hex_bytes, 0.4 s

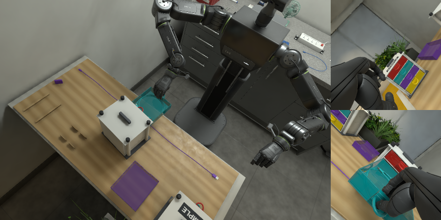R 94 857 586, -14 97 -20, -55 -24 -80, 5, tips 14 26 104, 17 43 105, 4 43 104, -10 42 101, -24 44 92. L 464 750 224, -34 86 -38, 75 50 44, 15, tips 14 -19 90, 14 -59 92, 6 -36 62, -8 -34 55, -18 -32 50. Base. Camera 1010, 12 85 51, 99 -14 0

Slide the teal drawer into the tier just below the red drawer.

7FA81E821800800800FFF8008008008008008008008008008008008008008008007FF7F880C800800800CE3800800800800800800800800800800800800800800800800800800
